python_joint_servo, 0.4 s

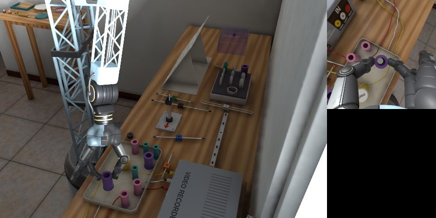R joints 64 69 -15 101 -22 -19 123, 226 -727 109, 7 -47 -88, -97 -23 4, 31, tips 0 -29 176, 30 107 171, 0 25 178, -30 100 174. Torso joints 805. Camera 499 -1423 937, -9 79 -61, 99 11 0
arm.servo_j([1.114, 1.208, -0.266, 1.758, -0.389, -0.326, 2.148])
arm.gripper.move(0.031)
arm.move_thumb(0.000, -0.029, 0.176)
arm.move_index(0.030, 0.107, 0.171)
arm.move_middle(0.000, 0.025, 0.178)
arm.move_ring(-0.030, 0.100, 0.174)
torso.move(0.805)

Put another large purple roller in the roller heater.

arm.servo_j([1.019, 1.122, -0.289, 1.912, -0.414, -0.405, 2.120])
arm.gripper.move(0.016)
arm.move_thumb(0.000, -0.022, 0.174)
arm.move_index(0.030, 0.106, 0.171)
arm.move_middle(0.000, 0.014, 0.175)
arm.move_ring(-0.030, 0.099, 0.175)
